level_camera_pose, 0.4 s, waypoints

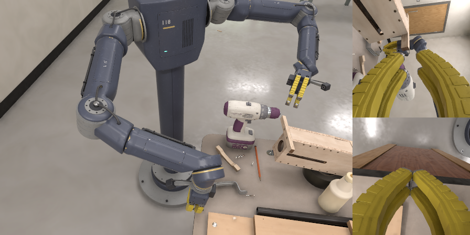R 49 826 402, -13 99 2, 15 0 99, 0. L 433 613 709, -50 2 -87, -1 -100 -2, 17. Camera 852, -1 70 71, 100 1 0
R512707351487599502515500599000 L608653427450502413499400498017

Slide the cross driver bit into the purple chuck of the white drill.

R509706351441580509514500599000
